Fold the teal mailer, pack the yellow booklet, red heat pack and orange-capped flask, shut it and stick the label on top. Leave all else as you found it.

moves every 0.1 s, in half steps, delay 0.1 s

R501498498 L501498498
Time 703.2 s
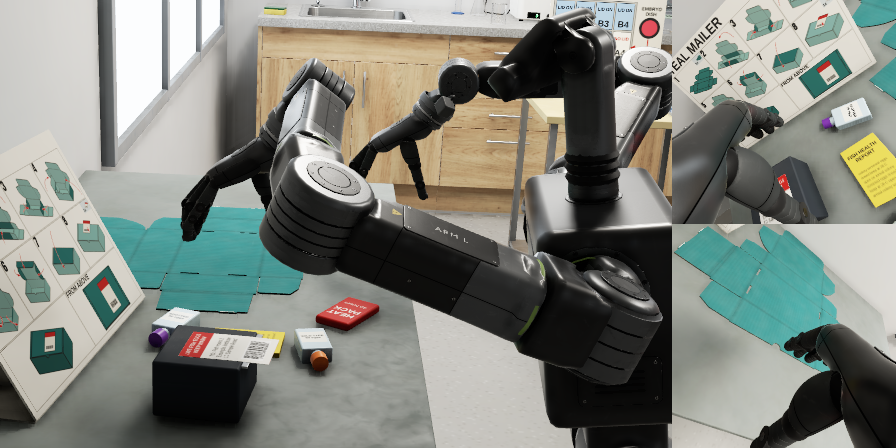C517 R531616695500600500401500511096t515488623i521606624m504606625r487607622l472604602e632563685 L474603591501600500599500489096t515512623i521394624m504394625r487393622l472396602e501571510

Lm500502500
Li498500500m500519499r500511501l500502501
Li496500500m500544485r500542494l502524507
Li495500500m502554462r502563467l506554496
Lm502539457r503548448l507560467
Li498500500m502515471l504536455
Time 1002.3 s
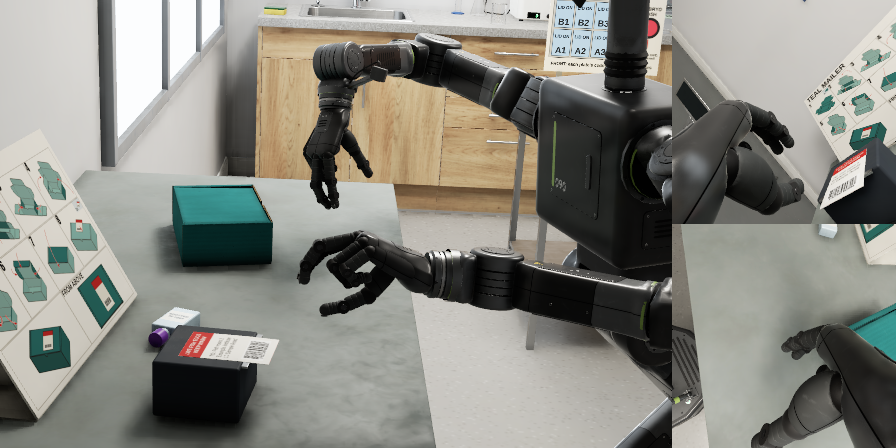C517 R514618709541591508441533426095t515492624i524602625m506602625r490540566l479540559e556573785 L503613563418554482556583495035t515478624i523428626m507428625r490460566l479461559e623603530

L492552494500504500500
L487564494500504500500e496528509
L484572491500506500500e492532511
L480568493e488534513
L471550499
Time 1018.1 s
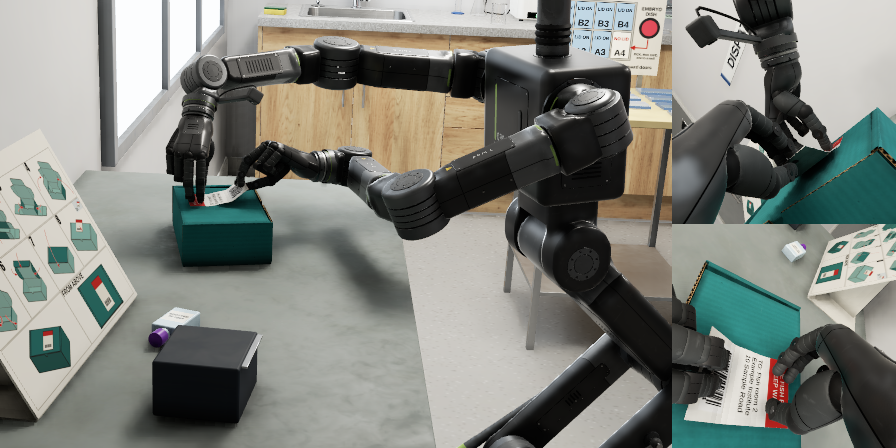C517 R446629723500600500490500401024t515527624i524566625m506566625r490540566l479540560e507577793 L466625729428554456554583513000t515460624i523449625m507449626r490457556l478458551e542617679

hold
hold
Rm500502501 Lt501495499i499503499m499504499
Ri501502500 Lt500501500i500500501m500501500
Li500499500m500499500
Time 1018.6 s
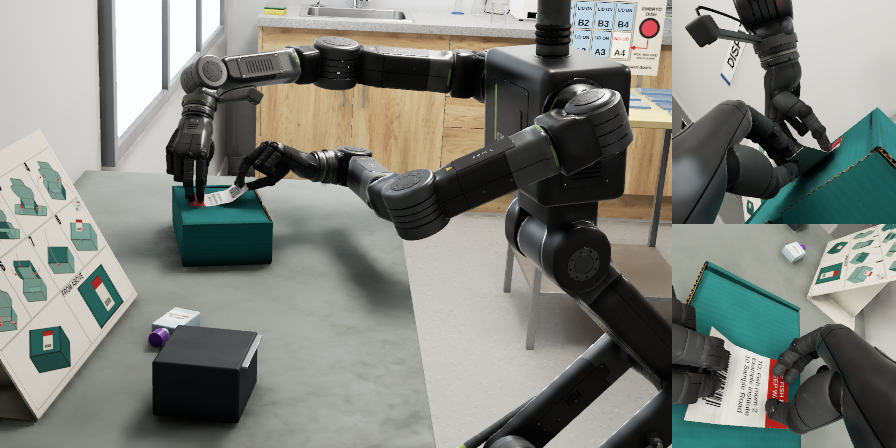C517 R446629723500600500490500401024t515527625i523566625m506566625r490540566l479540560e507577794 L466625729428554456554583513000t515460624i523449625m507449626r490457556l478458551e542617679

Lt500501500i500498500m500498500
Lt500502500i500497500m500497500
Rm500503502 Lt500503500i500497500m500497500
Lt500509500i500493500m500491499r500500503l500501503
Lt500510500i500493500r500501504
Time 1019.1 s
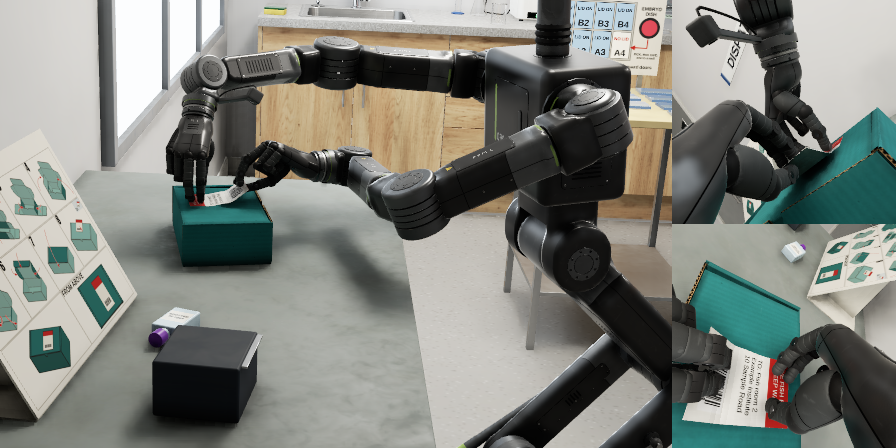C517 R446629723499600500490500401024t515527624i524566625m506566625r490540566l479540560e507577794 L466625729428554456554583513004t515464624i523445625m507445626r490457556l478458551e542617679

Ri500501501 Lt500509500r500502507l501502506
Lt500506500i500497500l500501503
Rt500501499i499501500 Lr500499503l500500503
Lt499501500r500500502l500500502
Rt499500500m500504501 L507498500r500500502
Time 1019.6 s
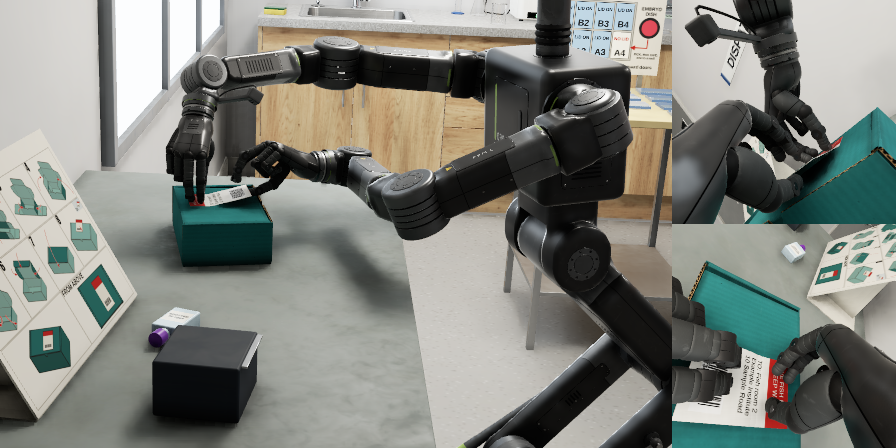C517 R446629723499600500490500401023t516528624i524566626m506565625r490540566l479540560e507577794 L466625729428554456554583513021t515474624i523438625m507438625r490459563l478460557e542617679

R502506501 L515496503t499499500
Rm500505502 L524496505t499498500r500501501l501500501
L534494507
R504508501t500499500 L538492502505502496500t499498500
L535490488510506490500l500501501
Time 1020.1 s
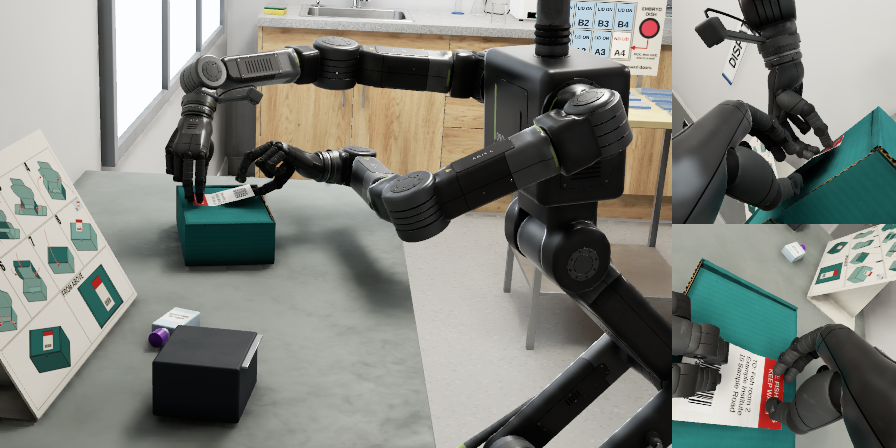C517 R446629723500600500490500401024t515528624i523567625m506566625r490540566l479540560e507577794 L470625729428554456554583513019t516472624i523438625m507438625r490460566l479460559e543618678

R503506500 L526488464518514481500e508496437
Ri501500500 L514486439527522473500
R503508500 L505482420536528467500t499499500
L501480412538530463500t500498500
L500482414539532462500e551482377
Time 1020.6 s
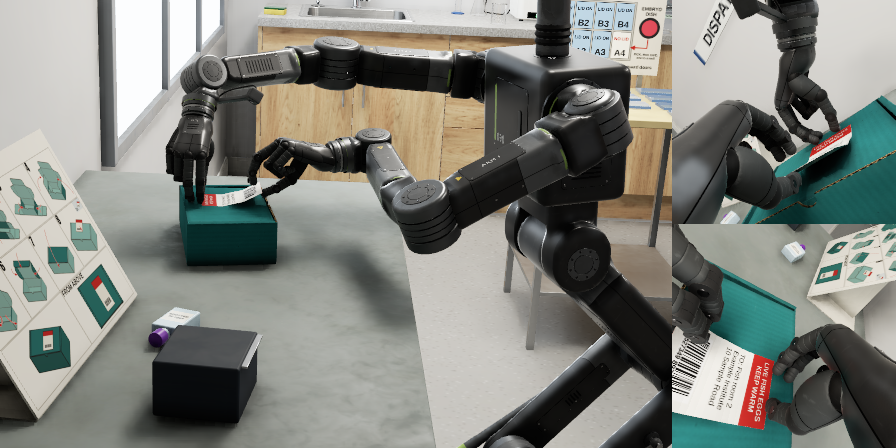C517 R446629723499600500490500401025t515527624i524567625m506566625r490540566l479540560e507577794 L474623719436574480572567519017t515470624i523438625m507438625r490460566l478461560e549617656

L499482416541532463500e556472383
Rt500501500 L492488421539530462500
L483494431536528457500
Ri500500501 L466506444532526452500
L451516458529522449500
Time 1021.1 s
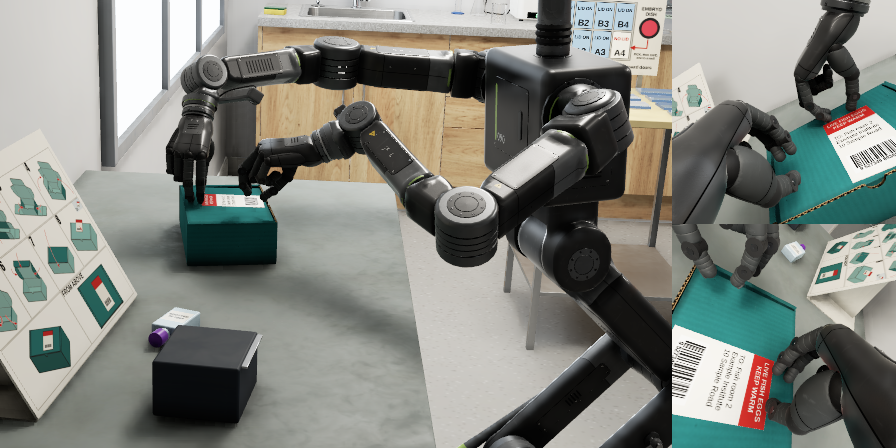C517 R446629723499600500490500401025t515527624i524566625m506566625r490540566l479540560e507577794 L473621701464591520593533514016t515469624i523438625m507438625r490460566l478461560e559610635

L448522473524518453500
Ri499500500 L456520486518514461500
L472512495511510474500
Ri499501500m500504501
Ri500501500
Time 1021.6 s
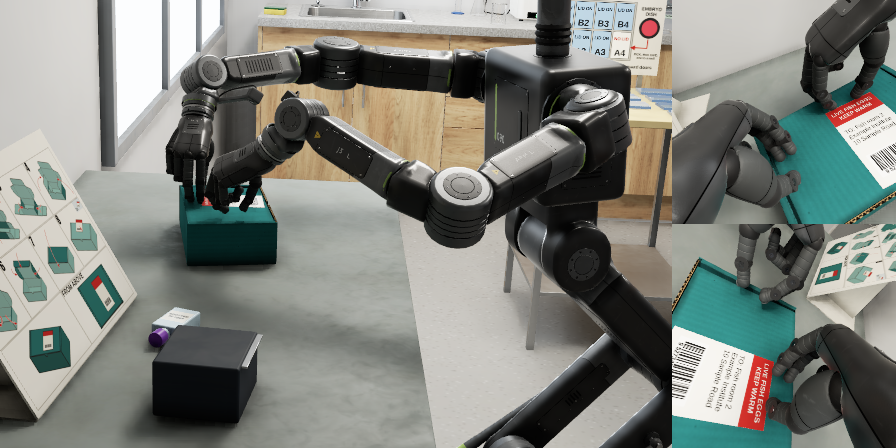C517 R446628723500600500490500401024t515528624i523565626m506566625r490540566l479540560e507577794 L464626697498592538600500504016t515469624i523438625m507438625r490460566l478461560e553605639

hold
Ri500501500
Rt500499500m501503501
hold
L502500501
Ri500501500 L500500503
hold
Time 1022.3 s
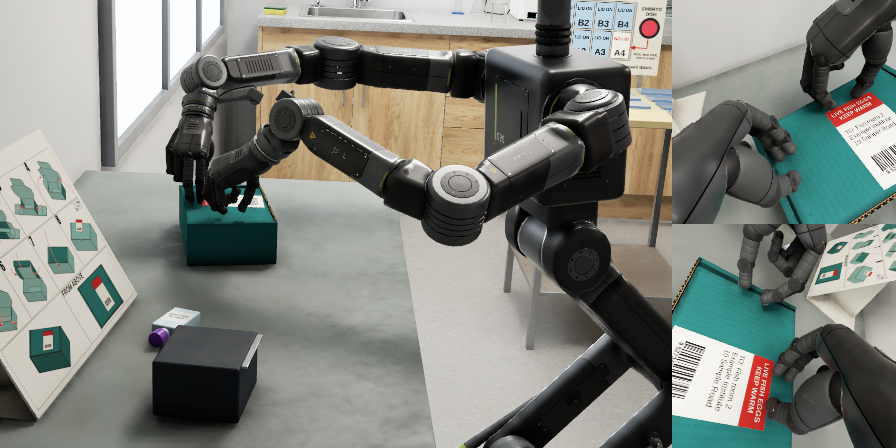C517 R446629723500600500490500401024t515528624i523566625m506567625r490540566l479540560e507577794 L464626697498593538600500504016t515469624i523438625m507438625r490460566l478461560e553605639

Ri501502501
Rt499499501
hold
R503506502
R506500502m500502501
R510494503500500500500m500501501
R529490504i500501500
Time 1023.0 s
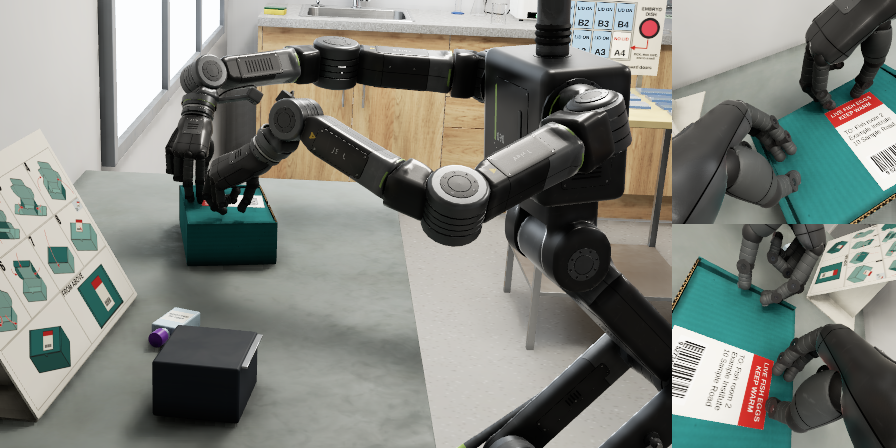C517 R446628723500600501490501401026t515527625i524567626m507568626r490540566l479540560e507577795 L464626697498593538600500504016t515469624i523438625m507438625r490460566l478461560e553605639

R549486508
R568488512t500500499i500499499m500498499 L504498501
R576492515e512480573 L506502502
R580496515498502499500i500499500e512474565 L509508501498502499500
R578496514 L510510503
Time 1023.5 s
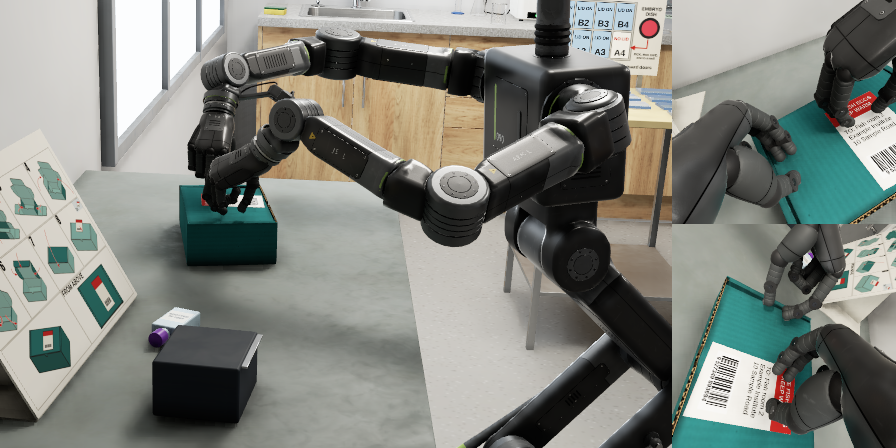C517 R459627726499600500489500401025t515527624i524567625m507567625r490540566l479540560e509572811 L464627697498593538600500504016t515469624i523438625m507438625r490460566l478461560e554605639

R569502510 L509510501500504500500
R556508508501500498500 L509508501500502500500
R535512506
R518514503
R497512500
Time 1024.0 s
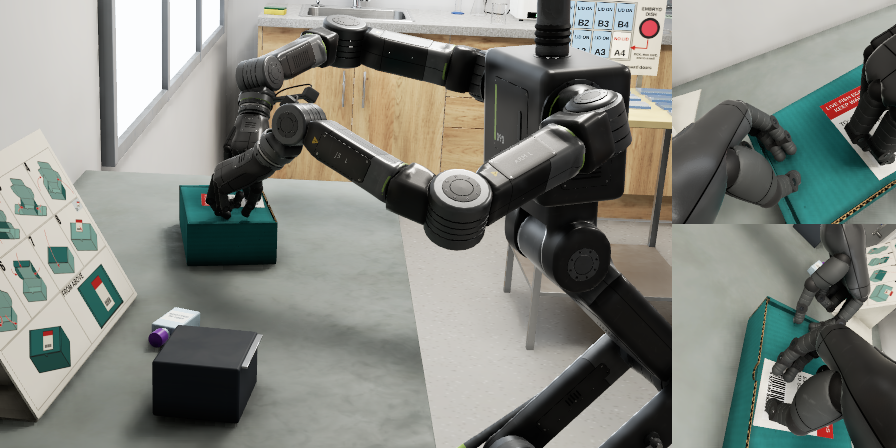C517 R472628728500600500488500401025t515527624i524566626m507567625r490540566l479540560e511570818 L466628698499593537600500502016t515469624i523438625m507437625r490460566l478461560e554606639

R485508497
R482502497 Lm499501501
R484502498
Rm499501501
Ri499501500
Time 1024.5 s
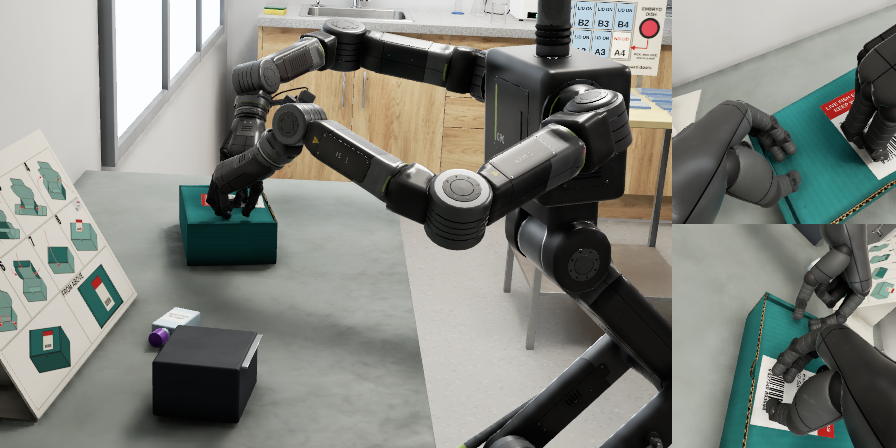C517 R469629727500600500489500401024t515527624i524565625m507566625r490540566l479540560e510572816 L466628698499593537600500502016t515469624i523438625m506438626r490460566l478461560e554606639

Ri499502500
hold
Rm500502501
R503502500502500501500
R504498501500500503500
R512496501500500507500i501500500
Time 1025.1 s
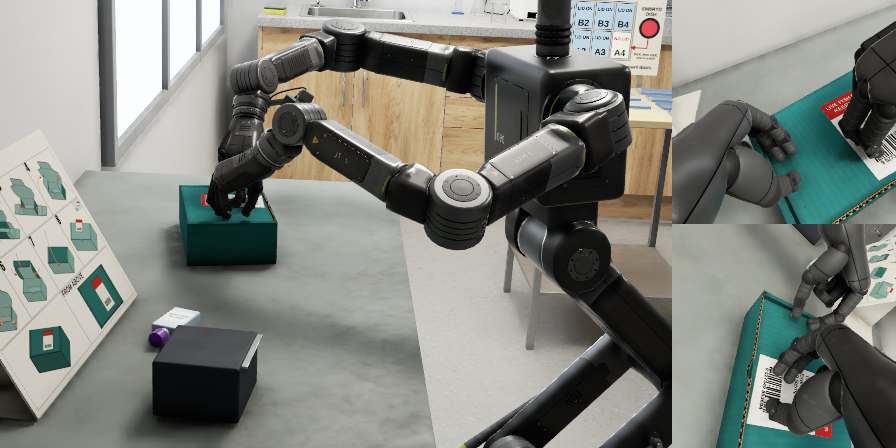C517 R469629727499600500489500401024t515527624i523567625m506565625r490540566l479540560e510571817 L465628698499593537600500502016t515469624i523438625m506438626r490460566l478461560e554606639

R522494503499500509500
R525496503499500509500m501502501 Lm500499500
R520502502498500506500m501500500
R513506502
R507506500m500499499e502494501
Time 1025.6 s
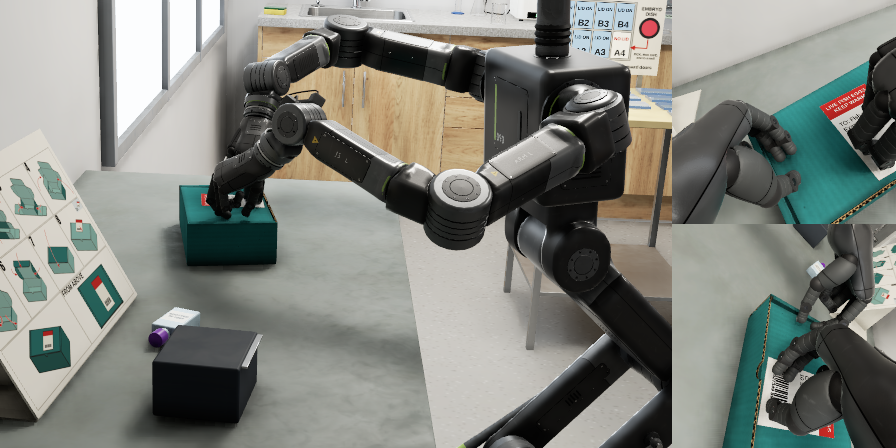C517 R473629728493600499489498401025t514527624i524567625m507567626r490540566l479540560e512570821 L466628698499593537600500502016t515469624i523438625m506437625r490460566l478461560e554606639

R503506500e500498497
R503506500m500499499
Rt502504499i499498499m500497499r500500499l500500499
Rt502509498i499496499m499495499r500500497l500500497
Rt503513497i499494499m499494498
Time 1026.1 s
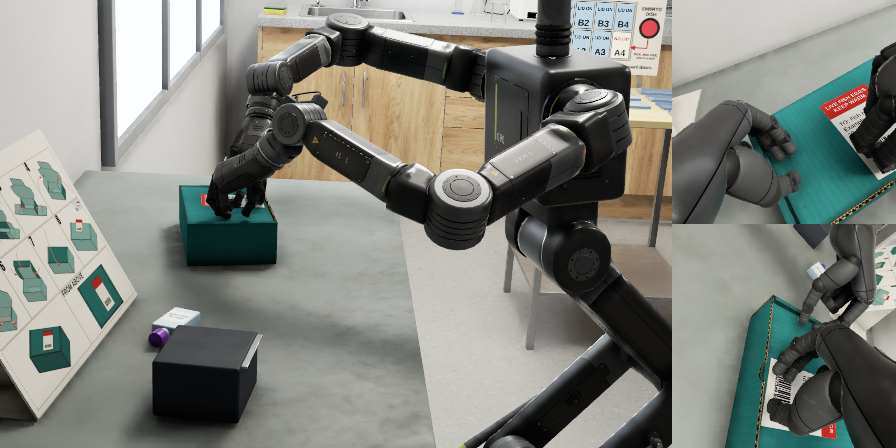C517 R473629728493600499489498401023t514528623i523565625m507565624r490540566l479540559e512569820 L466628698499593537600500502016t515469624i523438625m506437625r490460566l478461560e554606639

Rt502512497r500500497l501500497
R503506500t501505499m500499500r500500497
Rt499489503i501505501m501506502r500500502l500500502 Lm500500501
Ri501506502r500500502l500499503
R500508503i501507502r500500502
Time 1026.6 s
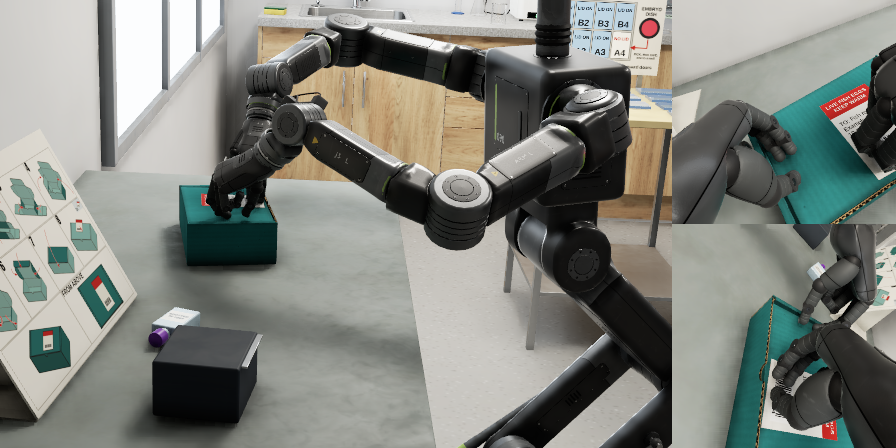C517 R473630727493600498489498401010t516537622i523562624m506562624r490540562l479540557e512569820 L466628698499593537600500502016t515469624i523438625m506437625r490460566l478461560e554606639

R497508500t500492502i501507502r500500502
R493508500t500492502i501507502l500500501
R487508501t499492502i501507502
R481510499t498492501i501506501
R477510498501500498500t498493501 Lm500501500
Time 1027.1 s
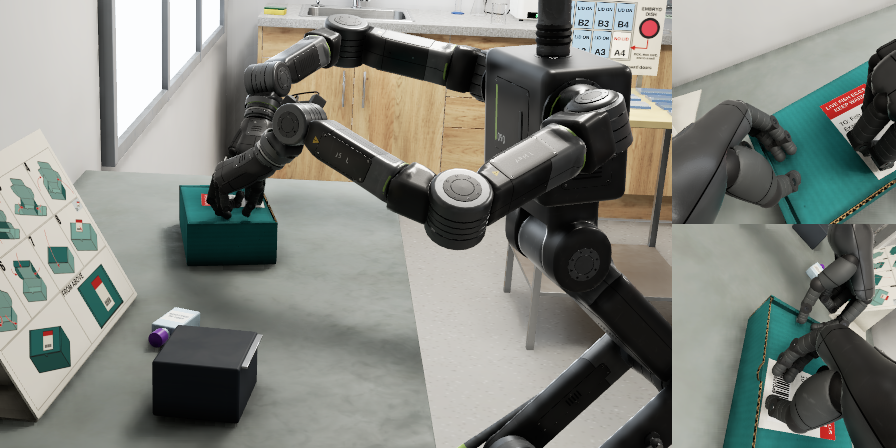C517 R471629727494600498489497401023t517528624i524567626m507566625r490540566l479539560e511570819 L466628698499593537600500502016t515469624i523438625m506437626r490460566l478461560e554606639

R474508499t497495501
R470508498
R467508498503500500500t494498500
R467506498t494499500i499499500
R467506498t494500500i499498500
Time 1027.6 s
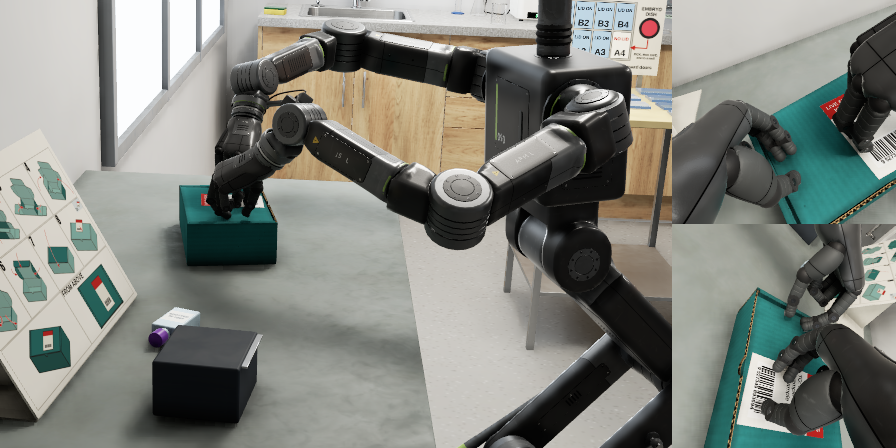C517 R465629726495600499488499401030t516523625i525570626m507566625r490540566l479539560e509572814 L466628697499593537600500502016t515469624i523438625m507437625r490460566l478461560e554606639

R465506497t496501500
R466506496t497502500i500498500
R465506497t497503500i500499500
R466506496500498500500t498503500
R465506497t498503499
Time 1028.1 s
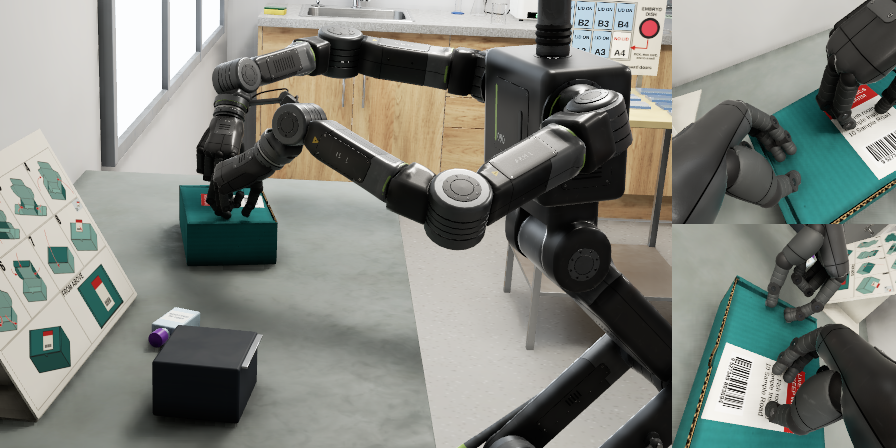C517 R457629725495600500488499401027t514525625i524567626m507566625r490540566l479539560e508575808 L466628697499593537600500502016t515469624i523438625m507438625r490460566l478461560e554606639

R466506496i499499499
R472506497t499502499
R481506499500500500500
hold
R497504500i501500500
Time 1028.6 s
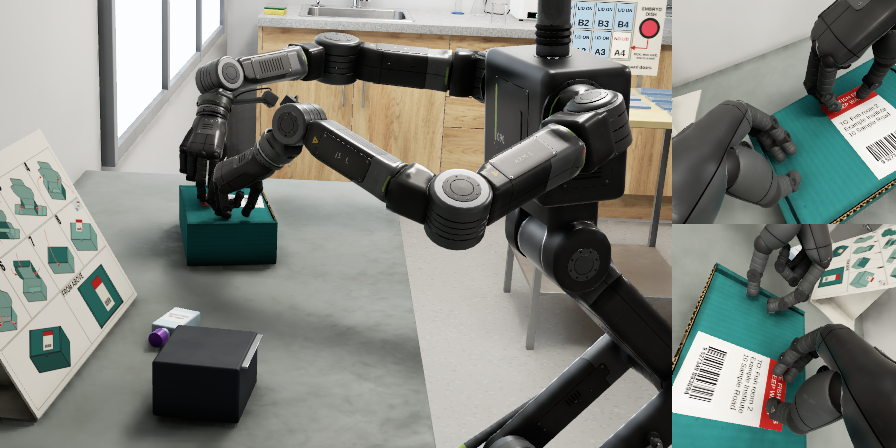C517 R450629724496600500489499401023t515528624i523566625m507566625r490540566l479539560e507577802 L466628698499593537600500502016t515469624i523438625m507438625r490460566l478461560e554606639

Lm499501499
hold
Rt498500500
R497504500
R493506500t498499501 Lm500500501
R490506500500502500500
R488506499 Lm500499501
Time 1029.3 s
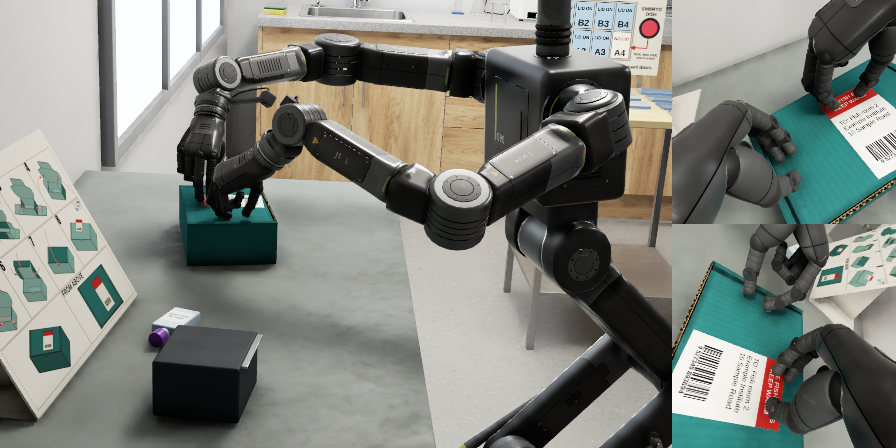C517 R449629724496600500489499401023t516528624i524566625m507566625r490540566l479539560e507577801 L466628698499593537600500502016t515469624i523438625m506438625r490460566l478461560e554606639

R490506500
Rt496499500
Lm500499501
hold
Rt496499499
Rt496497499i500503500m500503500 L500500500t500504500i500496500m500495501
R499492502498500499500t496490499i500509500m500509500 L500490500t500509500i500490500m501488501
